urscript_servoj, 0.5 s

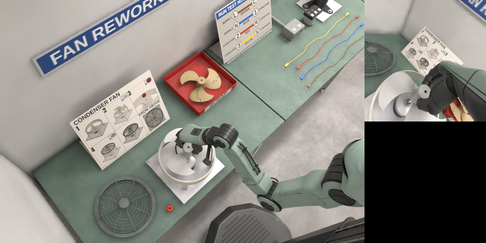R joints -15 8 129 1 -100 -2, 534 148 207, 0 0 -100, 95 30 0, 39, tips 20 27 148, 27 86 150, 5 85 150, -16 79 146. Torso joints 771. Base. Camera 204 535 1406, 33 -33 -89, -64 -77 5
servoj([-0.2638, 0.1359, 2.2471, 0.0240, -1.7403, -0.0307])
rq_move(169)
set_thumb([0.020, 0.027, 0.148])
set_index([0.027, 0.086, 0.150])
set_middle([0.005, 0.085, 0.150])
set_ring([-0.016, 0.079, 0.146])
set_torso([0.771])
set_base([0.000, 0.000, 0.0000])

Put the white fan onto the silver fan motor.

servoj([-0.2624, 0.1129, 2.2262, 0.0262, -1.6953, -0.0312])
rq_move(202)
set_thumb([0.022, 0.057, 0.140])
set_index([0.026, 0.066, 0.145])
set_middle([0.006, 0.075, 0.147])
set_base([0.000, 0.000, 0.0006])
